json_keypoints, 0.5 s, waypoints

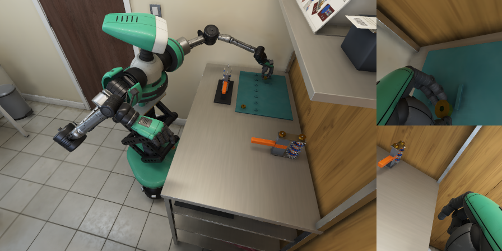R 421 -361 251, 23 15 -96, 95 17 26, 39, tips 15 10 125, 16 84 126, 7 44 74, -10 40 66, -21 39 59. L 612 610 56, 1 -1 -100, -57 -82 1, 22, tips 15 -28 124, 24 -65 125, 7 -65 125, -10 -41 57, -21 -40 52. Base. Camera 741 -727 815, -35 61 -71, 87 49 -1
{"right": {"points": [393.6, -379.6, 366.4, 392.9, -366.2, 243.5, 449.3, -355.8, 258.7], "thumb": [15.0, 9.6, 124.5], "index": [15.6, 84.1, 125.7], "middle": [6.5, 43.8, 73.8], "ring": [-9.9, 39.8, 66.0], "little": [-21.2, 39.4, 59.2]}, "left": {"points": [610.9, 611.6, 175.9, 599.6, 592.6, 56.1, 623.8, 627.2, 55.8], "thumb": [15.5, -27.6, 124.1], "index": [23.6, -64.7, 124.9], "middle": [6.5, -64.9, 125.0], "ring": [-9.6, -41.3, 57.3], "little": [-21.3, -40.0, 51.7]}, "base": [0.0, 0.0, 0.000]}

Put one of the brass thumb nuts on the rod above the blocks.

{"right": {"points": [429.9, -393.5, 349.0, 411.3, -348.1, 235.5, 470.4, -346.7, 242.0], "index": [15.6, 84.3, 125.7], "middle": [6.5, 43.8, 73.9], "ring": [-9.9, 39.9, 65.6], "little": [-21.0, 39.3, 59.2]}, "left": {"points": [559.9, 538.7, 264.7, 552.3, 525.4, 144.8, 568.9, 547.7, 144.5], "thumb": [16.3, -37.2, 121.7], "index": [22.8, -59.8, 123.9], "middle": [6.4, -60.0, 123.2], "ring": [-10.6, -42.8, 55.5], "little": [-21.3, -40.8, 51.0]}}
